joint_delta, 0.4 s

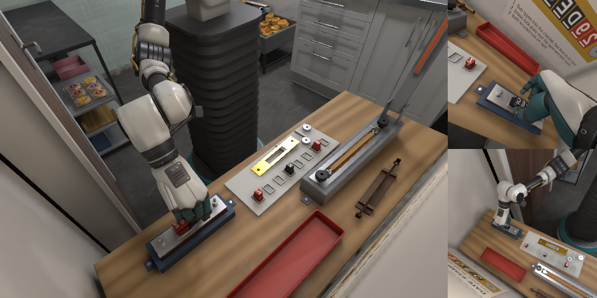R joints 38 34 65 36 -69 -15, 582 -501 81, -1 -1 -100, 100 1 -1, 19, tips 15 23 125, 15 71 126, 7 43 74, -10 41 66, -22 39 60. Torso joints 396. Base. Camera 848 -593 551, -57 38 -73, 62 78 -8

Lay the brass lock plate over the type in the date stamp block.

R500500500500500500553t501464498i501535497m500500500r500500500l500500500 B500500500
